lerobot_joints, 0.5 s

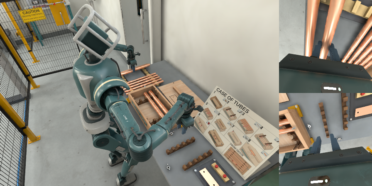R joints 76 94 -75 120 91 -91 25, 326 -427 184, -1 0 -100, 1 -100 0, 31. L joints 67 78 -86 104 -99 73 -151, 394 413 57, 0 0 -100, 3 -100 0, 27. Torso joints 392. Base. Camera -55 -860 941, 27 70 -66, 90 -42 -8
{"right_j1.pos": 75.7, "right_j2.pos": 93.8, "right_j3.pos": -75.2, "right_j4.pos": 119.5, "right_j5.pos": 91.3, "right_j6.pos": -90.6, "right_j7.pos": 25.4, "right_grip.pos": 28, "left_j1.pos": 67.0, "left_j2.pos": 77.5, "left_j3.pos": -86.0, "left_j4.pos": 103.6, "left_j5.pos": -99.3, "left_j6.pos": 73.1, "left_j7.pos": -151.1, "left_grip.pos": 25, "t1.pos": 391.6, "forward.pos": 0.0, "left.pos": 0.0, "turn_left.pos": 0.0}

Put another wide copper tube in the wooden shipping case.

{"right_j1.pos": 75.7, "right_j2.pos": 93.8, "right_j3.pos": -75.2, "right_j4.pos": 119.5, "right_j5.pos": 91.4, "right_j6.pos": -90.6, "right_j7.pos": 25.4, "right_grip.pos": 28, "left_j1.pos": 73.3, "left_j2.pos": 70.8, "left_j3.pos": -86.8, "left_j4.pos": 119.4, "left_j5.pos": -101.8, "left_j6.pos": 82.1, "left_j7.pos": -110.3, "left_grip.pos": 16, "t1.pos": 390.9, "forward.pos": 0.1, "left.pos": 0.1, "turn_left.pos": 0.0}
